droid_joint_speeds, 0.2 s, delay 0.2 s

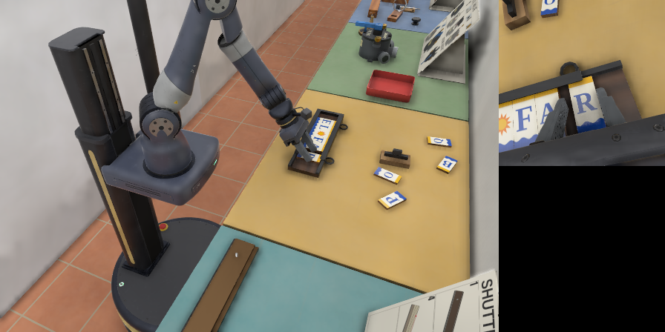R joints -35 34 114 -88 22 -61, 469 187 34, 61 -3 -79, -3 -100 1, 44. Torso joints 499. Base. Camera 635 -730 795, -28 69 -67, 93 37 -1

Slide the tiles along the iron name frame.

[-0.07, 0.03, -0.07, 0.14, 0.04, -0.09, 0.60, 0.000, 0.000, 0.000, 0.00]
